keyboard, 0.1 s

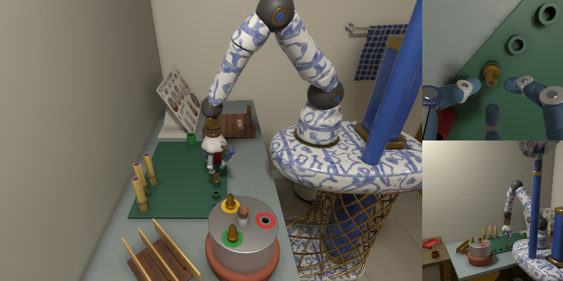R -13 587 727, 1 100 -1, -98 1 -18, 33, tips 0 -25 147, 21 13 147, -21 12 147. Camera 692, -3 54 84, 100 5 0

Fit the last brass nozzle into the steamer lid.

> d1 f6 x1
